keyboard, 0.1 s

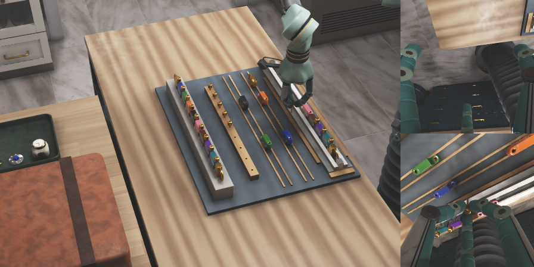R 235 1140 1373, -1 100 -1, 68 1 74, 7, tips 0 -11 146, 10 6 146, -11 6 146. L 462 961 956, 0 100 0, -64 0 77, 142, tips 0 82 147, 71 -41 147, -71 -41 147. Base. Camera 2136, -1 67 74, 100 2 0

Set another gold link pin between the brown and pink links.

R> d12 w4 x7
